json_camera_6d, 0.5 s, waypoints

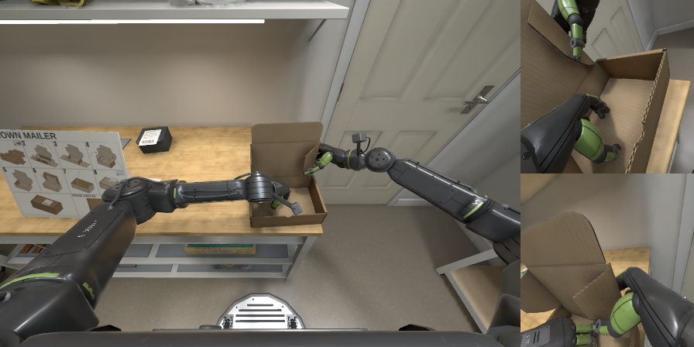R 151 -34 607, -81 44 38, -9 -74 67, 32, tips 15 7 125, 24 54 126, 6 53 126, -10 40 64, -21 39 60. L 68 113 633, 1 68 74, -56 61 -55, 61, tips 15 -11 124, 23 -89 125, 6 -83 124, -10 -41 64, -21 -39 58. Base. Head 0 48. Camera 1423, 0 -67 -74
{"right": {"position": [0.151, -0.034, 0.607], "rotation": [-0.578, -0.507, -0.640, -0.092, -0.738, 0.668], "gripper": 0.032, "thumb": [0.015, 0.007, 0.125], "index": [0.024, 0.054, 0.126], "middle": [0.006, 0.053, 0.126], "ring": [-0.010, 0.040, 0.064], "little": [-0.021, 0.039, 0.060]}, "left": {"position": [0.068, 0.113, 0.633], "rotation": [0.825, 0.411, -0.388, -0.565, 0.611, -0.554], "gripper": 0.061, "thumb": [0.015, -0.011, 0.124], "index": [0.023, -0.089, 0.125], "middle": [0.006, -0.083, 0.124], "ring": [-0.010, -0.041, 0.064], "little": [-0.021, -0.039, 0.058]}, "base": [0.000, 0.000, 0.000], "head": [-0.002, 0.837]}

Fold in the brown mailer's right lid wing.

{"right": {"position": [0.145, -0.032, 0.607], "rotation": [-0.575, -0.506, -0.643, -0.098, -0.737, 0.668], "gripper": 0.000, "thumb": [0.015, 0.033, 0.122], "index": [0.021, 0.040, 0.121], "middle": [0.005, 0.038, 0.120], "ring": [-0.010, 0.041, 0.058], "little": [-0.020, 0.040, 0.054]}, "left": {"position": [0.064, 0.127, 0.642], "rotation": [0.825, 0.414, -0.386, -0.566, 0.595, -0.571], "gripper": 0.066, "thumb": [0.015, -0.007, 0.124], "index": [0.024, -0.087, 0.125], "middle": [0.006, -0.086, 0.125], "ring": [-0.010, -0.041, 0.064], "little": [-0.021, -0.039, 0.058]}, "base": [0.000, 0.000, 0.001], "head": [-0.002, 0.836]}
